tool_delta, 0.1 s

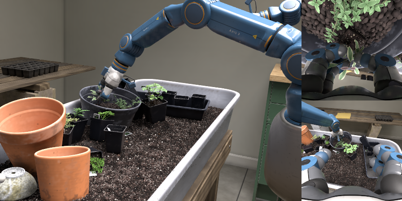R 289 49 1336, -93 31 21, 23 4 97, 78, tips 0 -51 116, 15 49 117, -15 49 117. L -162 320 1297, -47 88 5, 12 12 -98, 8, tips 0 16 106, 17 -16 109, -15 -14 108. Camera 455, 1 25 97, 100 -6 0

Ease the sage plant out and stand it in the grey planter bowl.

R500500501500500500501t500500500i500501500m500500500 L499500502500500501497t500499500i497502499m500502499
